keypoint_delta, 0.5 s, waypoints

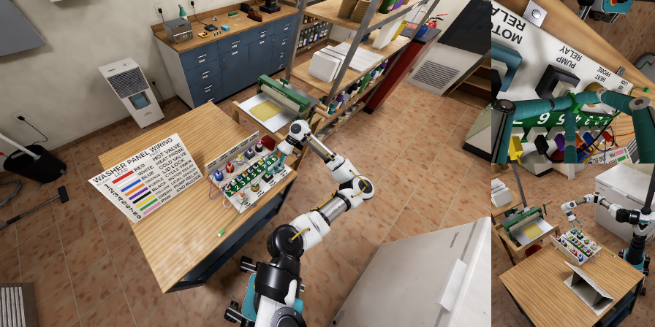R 132 827 496, -47 79 -40, -58 -62 -52, 8, tips 0 -8 198, 12 2 197, -11 2 198. Base. Head -71 56. Camera 902, 0 83 56, 100 0 0

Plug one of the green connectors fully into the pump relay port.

R500508499503504502498498497t500499501i476494491m524492490 B500500500
